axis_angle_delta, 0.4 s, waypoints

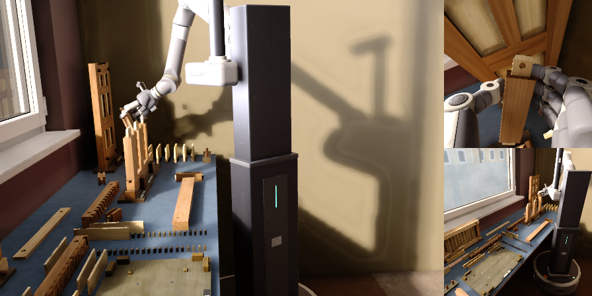R 709 195 252, 56 61 -57, 58 -77 -26, 39, tips 0 -30 175, 30 27 177, 0 32 178, -30 30 178. Base. Camera -1325 981 529, 82 -53 -21, -55 -83 -4

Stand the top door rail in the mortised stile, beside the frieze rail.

position: -2.9 -1.2 2.5; rotation: 0.25 -0.84 0.49 16.6; gripper: 2.4; thumb: 0.0 2.2 -0.7; index: 0.0 -0.9 -0.1; middle: 0.0 -1.6 -0.4; ring: 0.0 -1.3 -0.3
